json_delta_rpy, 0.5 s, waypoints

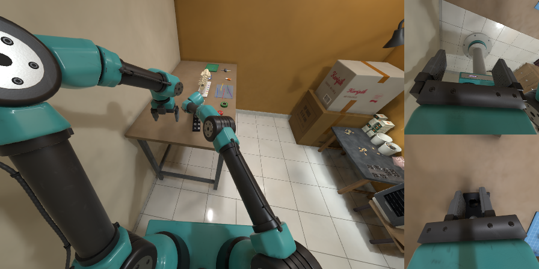R 898 97 34, 51 8 -86, 16 -99 1, 31. L 550 206 257, 0 0 -100, 0 -100 0, 94. Camera 49 4 699, 67 3 -74, 5 -100 0

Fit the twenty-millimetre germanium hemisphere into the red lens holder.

{"right": {"position": {"x": -0.1, "y": 0.1, "z": -0.1}, "grip": 0.23}}
